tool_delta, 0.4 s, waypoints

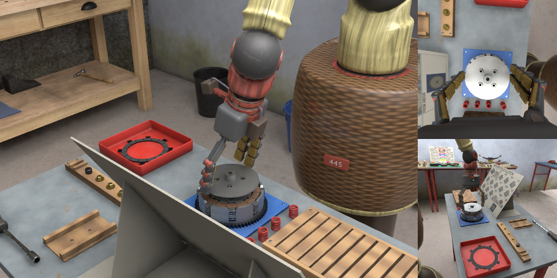R 15 537 821, -19 96 21, 63 -4 77, 112. Camera 620, -2 49 87, 100 3 0

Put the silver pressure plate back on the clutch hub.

R498499505500500500488
